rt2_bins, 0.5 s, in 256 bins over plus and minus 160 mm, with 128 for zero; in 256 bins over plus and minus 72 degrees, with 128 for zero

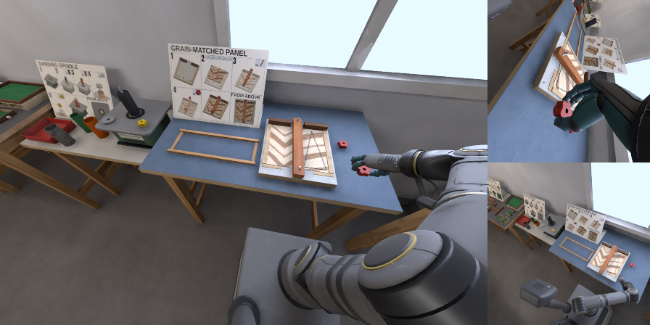R 351 -137 959, 36 -16 -92, 41 91 0, 30, tips 13 17 105, 20 60 105, 5 60 105. Base. Camera 11 172 1371, 59 11 -80, 18 -98 0

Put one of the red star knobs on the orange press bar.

0 128 214 136 128 128 144 206 129 128 127 128 128 128 128 128 128 128 128 128
